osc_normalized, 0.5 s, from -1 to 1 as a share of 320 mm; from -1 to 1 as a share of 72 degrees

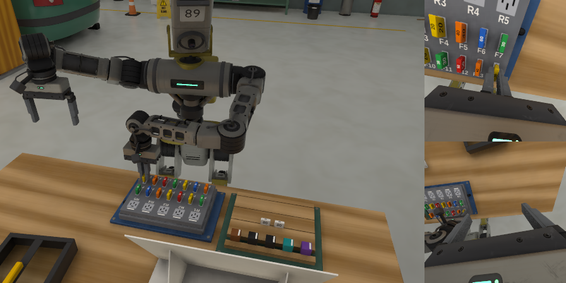R 400 -330 315, 0 0 -100, 0 -100 0, 110. L 315 -116 63, 0 0 -100, -11 -99 0, 8. Base. Camera 1177 208 790, -83 -9 -55, -12 99 1

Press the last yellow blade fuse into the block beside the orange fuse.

[0.000, 0.000, 0.000, 0.000, 0.000, 0.000, -1.00, 0.000, 0.000, -0.025, 0.000, 0.000, 0.000, 1.00, 0.000, 0.000, 0.000]
